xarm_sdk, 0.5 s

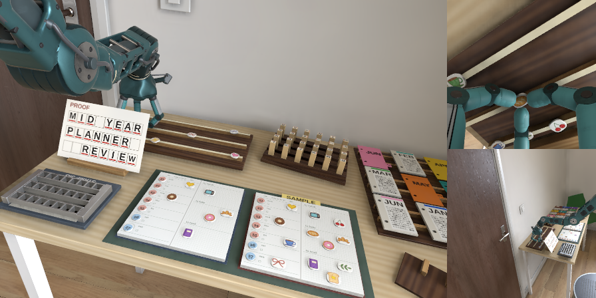R 626 45 22, 1 6 -100, -89 -45 -3, 16, tips 0 -16 136, 14 8 135, -13 8 136. Base. Camera -62 -282 410, 85 11 -51, 18 -98 8
arm.set_servo_cartesian([625.8, 44.8, 21.9, -178.1, 2.7, -63.0])
arm.set_gripper_position(90)
arm.move_thumb(0.0, -16.4, 136.4)
arm.move_index(14.3, 8.3, 135.4)
arm.move_middle(-13.3, 7.7, 136.4)
base.move(0.0, 0.0, 0.0)

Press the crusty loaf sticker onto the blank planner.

arm.set_servo_cartesian([615.2, 2.8, 44.3, -179.7, -0.1, -63.6])
arm.set_gripper_position(4)
arm.move_thumb(0.0, -11.5, 133.5)
arm.move_index(9.3, 5.3, 132.0)
arm.move_middle(-7.6, 3.8, 132.0)
base.move(-0.1, 0.0, 0.0)
